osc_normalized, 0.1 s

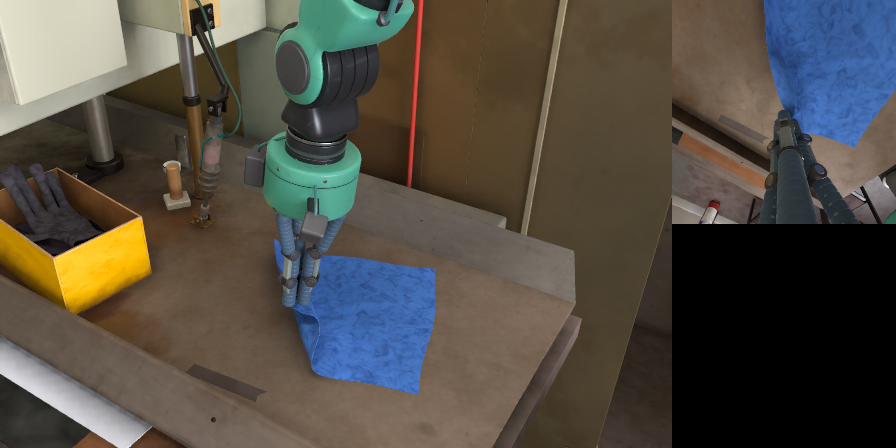R 437 -511 83, 12 -6 -99, -82 -57 -7, 5. Camera 527 153 610, -17 -82 -54, -98 21 0

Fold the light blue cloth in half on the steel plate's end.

[-0.120, 0.041, 0.014, -0.020, -0.029, -0.001, 0.90]
